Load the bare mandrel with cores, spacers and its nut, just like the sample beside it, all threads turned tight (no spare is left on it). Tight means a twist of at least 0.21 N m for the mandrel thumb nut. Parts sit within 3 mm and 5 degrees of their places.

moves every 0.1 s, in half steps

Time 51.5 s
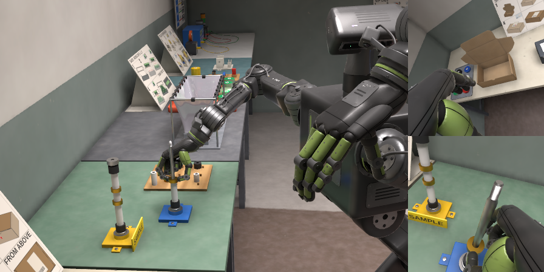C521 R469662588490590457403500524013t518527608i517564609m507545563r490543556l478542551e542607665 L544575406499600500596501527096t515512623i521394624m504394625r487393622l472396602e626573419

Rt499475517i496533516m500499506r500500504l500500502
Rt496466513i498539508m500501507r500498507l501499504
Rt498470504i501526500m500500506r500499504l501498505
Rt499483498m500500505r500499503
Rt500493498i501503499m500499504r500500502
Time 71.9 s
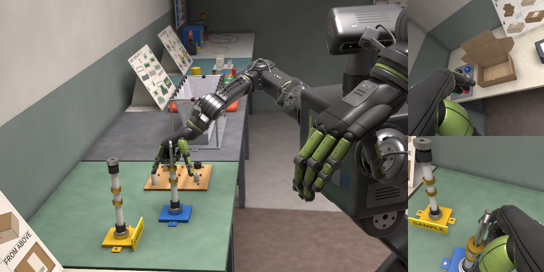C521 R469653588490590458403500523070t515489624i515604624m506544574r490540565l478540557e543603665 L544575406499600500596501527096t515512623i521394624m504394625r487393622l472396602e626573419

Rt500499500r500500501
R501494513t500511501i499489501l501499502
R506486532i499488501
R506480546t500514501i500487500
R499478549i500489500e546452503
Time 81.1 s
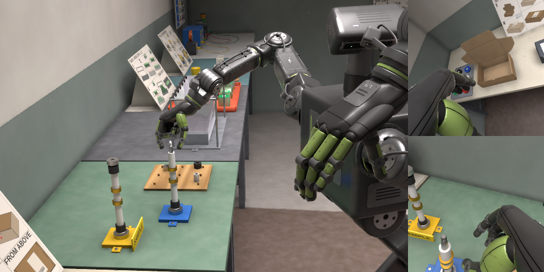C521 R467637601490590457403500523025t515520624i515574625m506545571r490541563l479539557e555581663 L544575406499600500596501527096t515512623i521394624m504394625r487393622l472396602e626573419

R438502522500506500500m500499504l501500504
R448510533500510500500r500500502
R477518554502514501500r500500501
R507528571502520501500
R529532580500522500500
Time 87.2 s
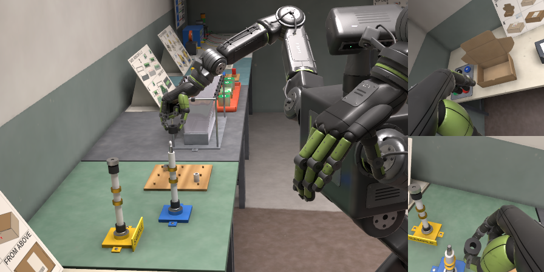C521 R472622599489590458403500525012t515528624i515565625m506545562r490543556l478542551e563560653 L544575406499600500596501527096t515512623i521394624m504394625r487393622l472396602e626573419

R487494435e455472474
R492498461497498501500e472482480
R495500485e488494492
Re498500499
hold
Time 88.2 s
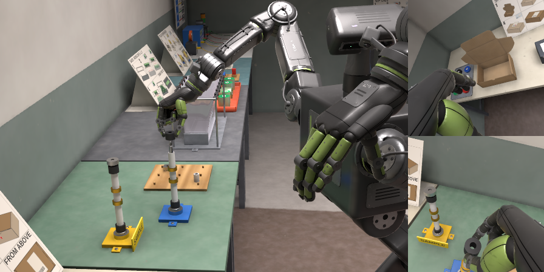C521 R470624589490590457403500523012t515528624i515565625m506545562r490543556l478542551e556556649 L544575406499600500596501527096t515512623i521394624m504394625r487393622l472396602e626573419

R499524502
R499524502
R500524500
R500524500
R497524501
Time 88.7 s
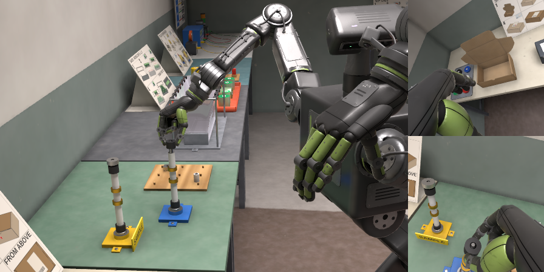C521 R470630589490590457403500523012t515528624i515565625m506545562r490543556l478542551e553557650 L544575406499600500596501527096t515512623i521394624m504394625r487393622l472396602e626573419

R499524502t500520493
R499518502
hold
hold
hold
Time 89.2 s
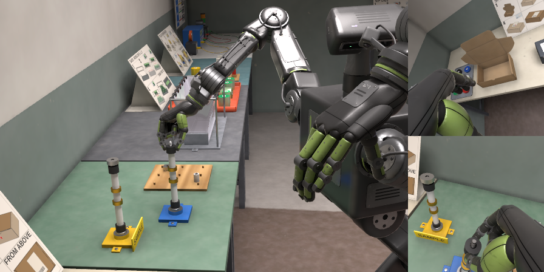C521 R470634589490590457403500523011t515529624i515565625m506545562r490543556l478542551e551560651 L544575406499600500596501527096t515512623i521394624m504394625r487393622l472396602e626573419

hold
hold
R501500503
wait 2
R498498503t501514496i503485496
Rt500505499i501495499
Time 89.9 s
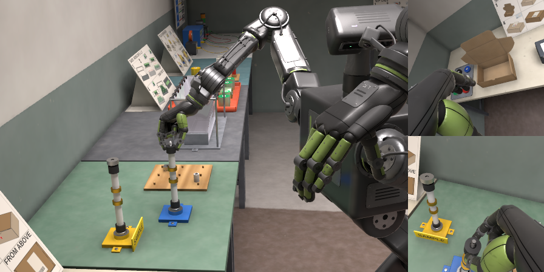C521 R470633589490590457403500523012t515529624i516566625m506545562r490543556l478542551e551560651 L544575406499600500596501527096t515512623i521394624m504394625r487393622l472396602e626573419

R499496502t500499500i500501500
R499492502t500497500i499503500e504486490
R499474502t500496500i500505500e515476484
R498458506503500499500t500490500i500509500m500499505r500498504l500498504e524484492
R496452517506496499500t500492500i500507500m500498507r500499504l500499503e526502507
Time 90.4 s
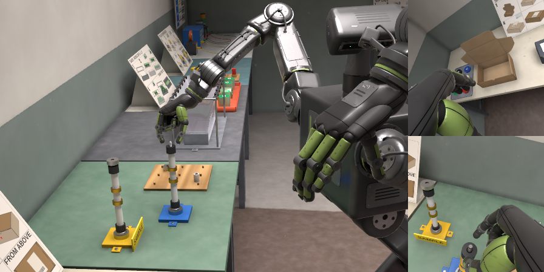C521 R470628590490590458403500524020t515523624i515572625m506545563r490542557l478541551e554557649 L544575406499600500596501527096t515512623i521394624m504394625r487393622l472396602e626573419

R492458535508492498500m500499508r500498507l501498506e524512515
R487474561517486496500m500500506l501500503e520526525
R482490584525480495500m500500505r500500504l500500503e512538529
R479498596527478496500r500500502l500500502
R479502603528478497500r500500502
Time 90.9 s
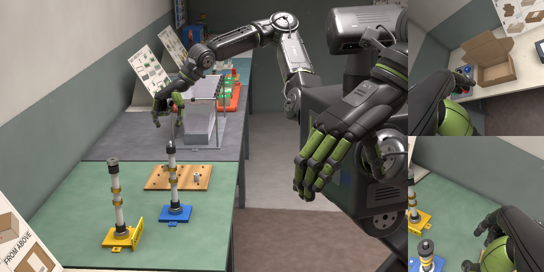C521 R467623611498597475400500508027t515518624i515576625m506543574r490541564l478540558e559565656 L544575406499600500596501527096t515512623i521394624m504394625r487393622l472396602e626573419

R481512604529478499500r500500502
R480520601528480501500l500500501
R481532600523482501500r500500501e502528515
R482544598519486500500
R482554591516490501500l501499501
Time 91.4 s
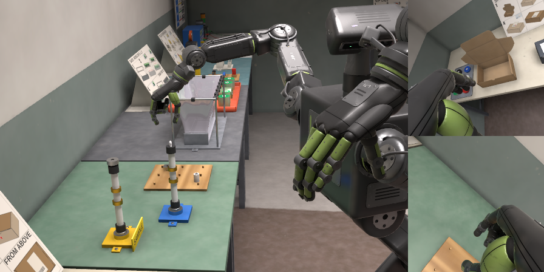C521 R462631639501600495400500492027t515518624i515576625m506543574r490540566l478540559e559574661 L544575406499600500596501527096t515512623i521394624m504394625r487393622l472396602e626573419

R483564586513492501500
R486572581
R488578575504498500500
R488582571
R487584568
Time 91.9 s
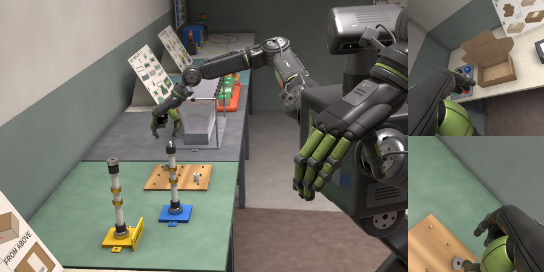C521 R459652660500600500401500489027t515518624i515576625m506543574r490540566l479539560e556585665 L544575406499600500596501527096t515512623i521394624m504394625r487393622l472396602e626573419

R487584568
R490580565
R491564551
R493544536
R498522518
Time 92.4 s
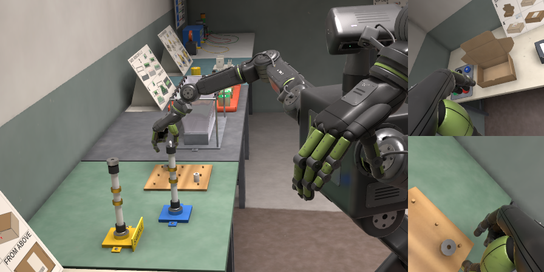C521 R457669674500600500401500489027t515518624i515576625m506543574r490540566l479539560e550596666 L544575406499600500596501527096t515512623i521394624m504394625r487393622l472396602e626573419

R500506504
hold
hold
hold
hold
R499498497
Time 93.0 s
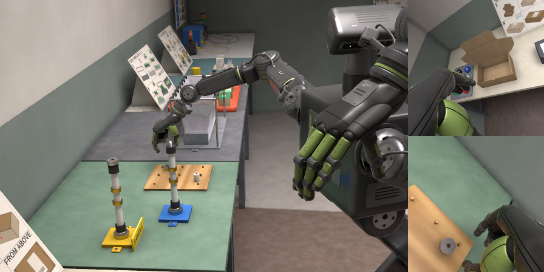C521 R457669674500600500401500489027t515518624i515576625m506543574r490540566l479539560e550597666 L544575406499600500596501527096t515512623i521394624m504394625r487393622l472396602e626573419

R499496497
R499496497
hold
hold
hold
R501518484
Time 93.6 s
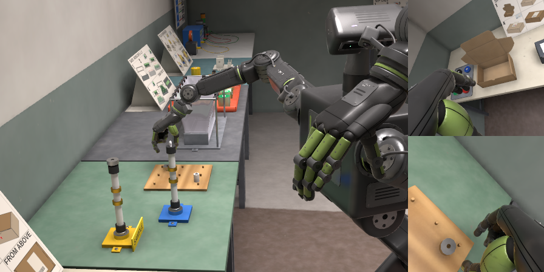C521 R457669674500600500401500489027t515518624i515576625m506543574r490540566l479539560e550597666 L544575406499600500596501527096t515512623i521394624m504394625r487393622l472396602e626573419

R502536471
R503546469
R502546478
R501542487
R500532496
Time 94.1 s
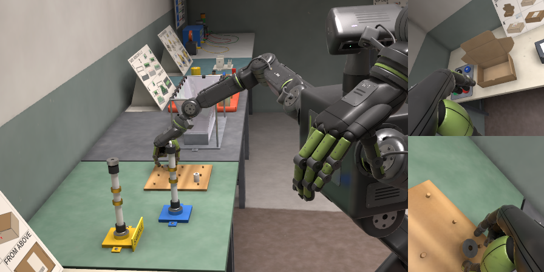C521 R457680668500600500401500489027t515518624i515576625m506543574r490540566l479539560e548599666 L544575406499600500596501527096t515512623i521394624m504394625r487393622l472396602e626573419

R500518500
hold
hold
hold
Rt500511500i500489500
hold
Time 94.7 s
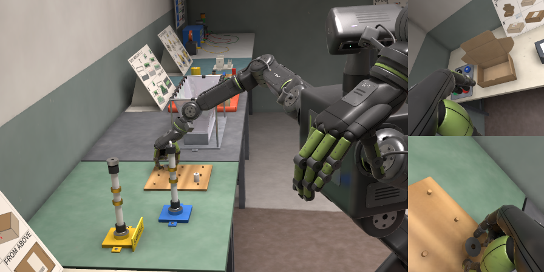C521 R457683668500600500401500489019t515523624i515571625m506543574r490540566l479539560e547600666 L544575406499600500596501527096t515512623i521394624m504394625r487393622l472396602e626573419

Rt500510500i500490500
Rt501502500i501497499r500500499l500500499
Rt501510498i502489497m500500497r500500497l500500498
Rt502518495i503482494l500500497
R498486499t502519494i503482494m500500497r500500497l501500497
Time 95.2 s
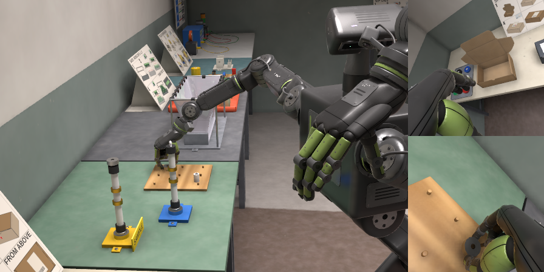C521 R457683668500600500401500489014t515526624i516567625m507543572r490540564l479539558e547600666 L544575406499600500596501527096t515512623i521394624m504394625r487393622l472396602e626573419

R498464499t502521494i503480494m500500497r500500497
R500440496500496500500m500500497r500500497l501501498
R502424489500492500500m500500497r500500497l500500498
R503422476500486500500m500500497r500500497l500500498
R504436464500476500500m500500497l500500498
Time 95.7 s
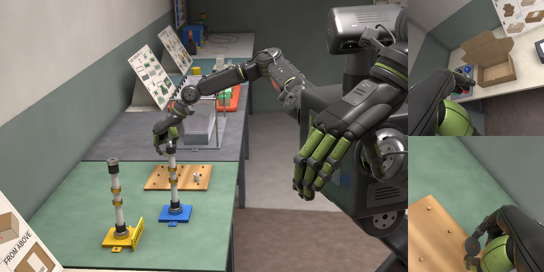C521 R458666665500600500402500481014t515527624i516567625m507543567r490540559l479539554e551594666 L544575406499600500596501527096t515512623i521394624m504394625r487393622l472396602e626573419

R506446454498468499500m500500497r500501497l500501498
R506452449498464499500
R507454448500462500500m500501498l500501499
R508456446500462500500
R508456446498462499500t503520494r499501499l500501499
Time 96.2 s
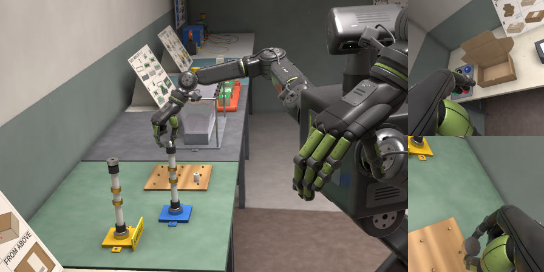C521 R460655653500600501412500452014t515527624i516567625m507544564r490541557l479541552e553594667 L544575406499600500596501527096t515512623i521394624m504394625r487393622l472396602e626573419

R507454445498462499500
R506454447498464499500
R507456448498464499500m500501499r500502499
R507456448500462500500
R508454446500462500500
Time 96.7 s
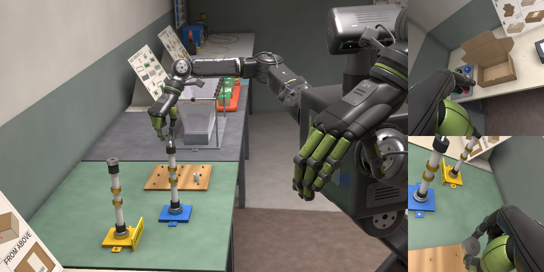C521 R462643638500600500434500425015t515527624i516567625m507545563r490543556l478541551e549598666 L544575406499600500596501527096t515512623i521394624m504394625r487393622l472396602e626573419

R508454446498462499500
R508454446498462499500
R507456448498462499500
R506454447501462498500
R507454445501462498500
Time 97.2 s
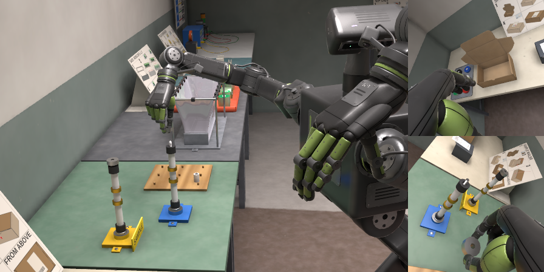C521 R464631624500600500465500406015t515527624i516567625m507545563r490543556l478541551e537608663 L544575406499600500596501527096t515512623i521394624m504394625r487393622l472396602e626573419

R508454443500464500500
R510456435498464499500
R514458423498466499500
R516464408500470500500
R517474399501478498500
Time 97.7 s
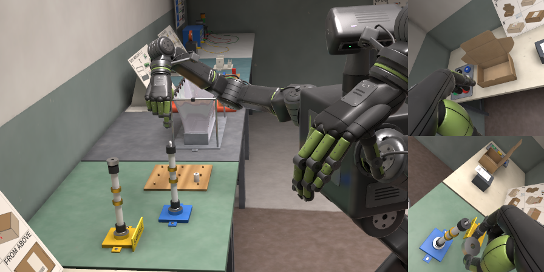C521 R468619602500600500498500400015t515527624i516567625m507545563r490543556l478541551e519615653 L544575406499600500596501527096t515512623i521394624m504394625r487393622l472396602e626573419

R515484405501486498500
R512492429
R509498456
hold
R501498498497500501500
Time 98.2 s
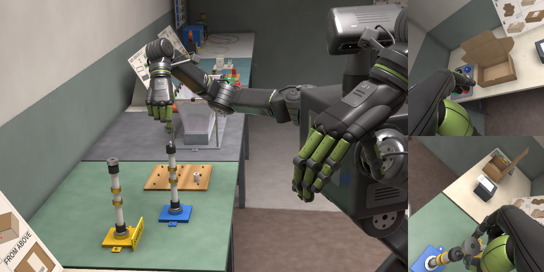C521 R470618588500600501502501400015t515527624i516567625m507545563r490543556l478541551e511617646 L544575406499600500596501527096t515512623i521394624m504394625r487393622l472396602e626573419

Rt504521494
hold
hold
hold
hold
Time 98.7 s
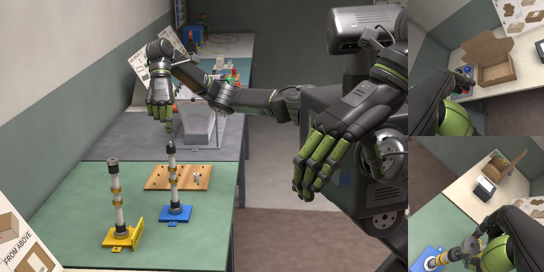C521 R469618588500600500502500400014t517527624i516567625m507545563r490543556l478541551e511617646 L544575406499600500596501527096t515512623i521394624m504394625r487393622l472396602e626573419

R502500504
Rt501520493
R502498501
hold
R500498500
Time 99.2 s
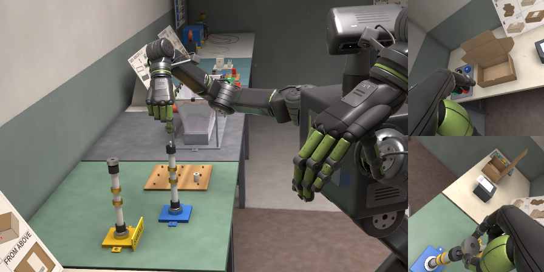C521 R470618589500600500502500400014t517527624i516567625m507545563r490543556l478541551e511617646 L544575406499600500596501527096t515512623i521394624m504394625r487393622l472396602e626573419

R499502502
R498508503
R498510503
R498510503t500520494i502479493
R498508503
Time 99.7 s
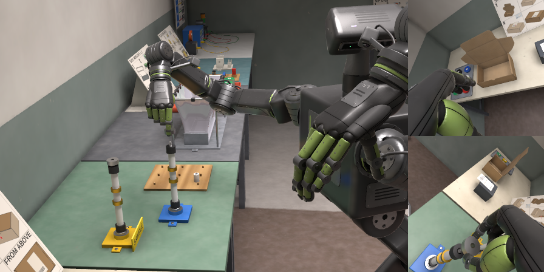C521 R469620589500600500502500400014t517527624i516567625m507545563r490543556l478541551e512617647 L544575406499600500596501527096t515512623i521394624m504394625r487393622l472396602e626573419

R498508503
R499510502
R502510501
R502510501
R500510500
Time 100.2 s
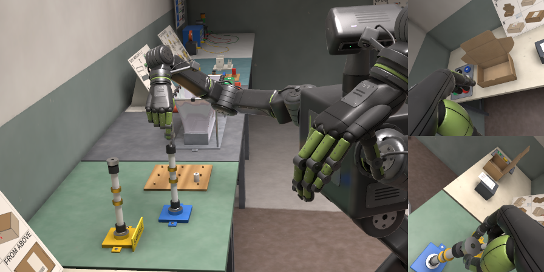C521 R469623589500600500502500400014t516527624i515567625m507545563r490543556l478541551e513618648 L544575406499600500596501527096t515512623i521394624m504394625r487393622l472396602e626573419

R500510500
R502510501
R502510501
R502510501
R500498500
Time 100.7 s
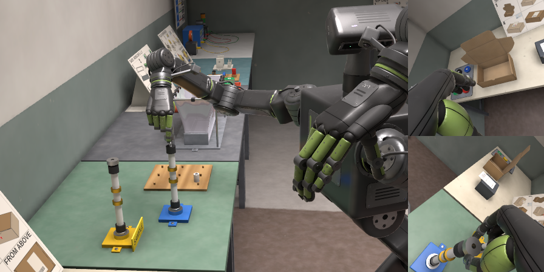C521 R469625589500600500502500400014t515527624i515567625m507545563r490543556l478541551e515619649 L544575406499600500596501527096t515512623i521394624m504394625r487393622l472396602e626573419

hold
hold
hold
hold
hold
